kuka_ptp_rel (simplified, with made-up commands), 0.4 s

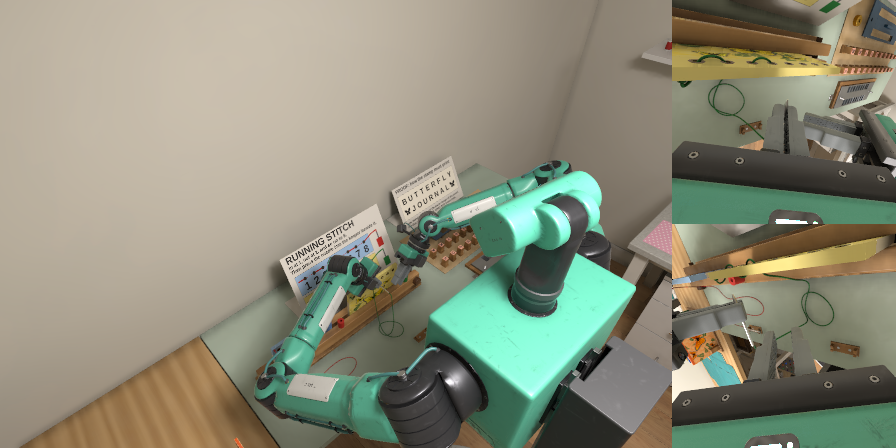R joints 74 55 -102 107 -75 41 -143, 517 -167 174, 0 62 -79, 0 -79 -62, 18. L joints 51 18 -69 93 69 -63 63, 548 -105 181, 1 -62 -78, 0 -78 62, 3. Torso joints 787. Base. Camera -138 554 1279, 60 -45 -66, -63 -77 -5

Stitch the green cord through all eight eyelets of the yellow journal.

R: PTP_REL {A1 -0.50, A2 -0.90, A3 -0.30, A4 -0.32, A5 -0.85, A6 -0.78, A7 0.69}
L: PTP_REL {A1 -0.96, A2 -3.92, A3 -2.12, A4 -6.62, A5 -0.67, A6 3.11, A7 -2.03}
L: GRIP(0.0)
